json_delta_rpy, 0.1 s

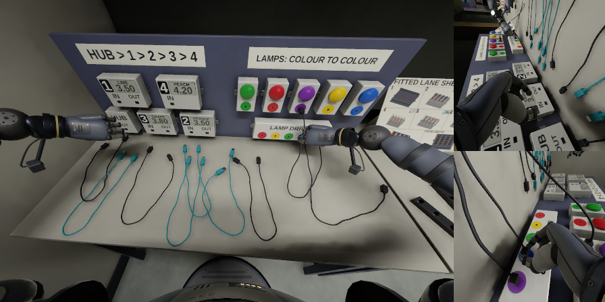R 590 -325 885, 75 -4 -67, 5 100 0, 7, tips 17 31 123, 16 62 125, 7 45 63, -10 43 56, -22 42 51. L 531 382 969, 74 -5 -67, 7 100 0, 17, tips 15 -24 124, 15 -70 125, 6 -43 74, -10 -40 66, -21 -40 59. Base. Head 0 48. Camera 129 0 1325, 67 0 -74, 0 -100 0

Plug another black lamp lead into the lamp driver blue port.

{"right": {"grip": 0.11}}
